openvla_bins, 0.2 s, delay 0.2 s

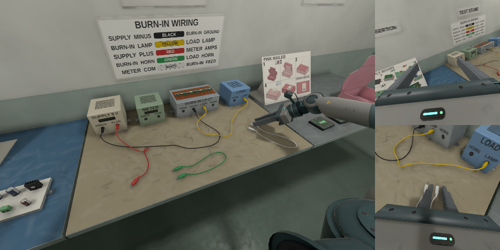R 374 -16 807, -58 28 77, 58 -52 63, 29. L -627 110 203, 4 -59 81, 99 12 4, 128. Base. Head -22 40. Camera 543, 0 -76 -65

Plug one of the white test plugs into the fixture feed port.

129 128 128 128 128 128 57 128 128 128 128 128 128 255 128 128 128 128 128
